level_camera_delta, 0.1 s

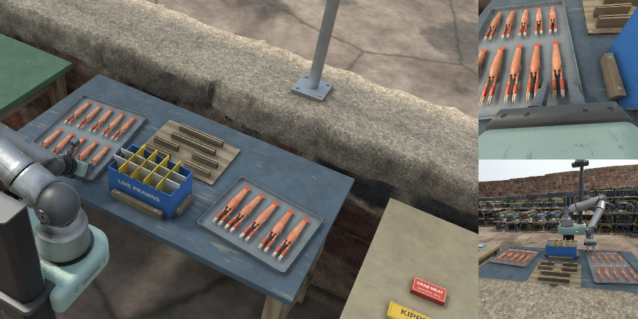R -415 1368 1416, 28 64 71, 93 0 -37, 37. Base. Camera 1401, 7 67 74, 99 -11 0

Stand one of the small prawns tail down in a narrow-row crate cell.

R500511500500500500500 B500500500
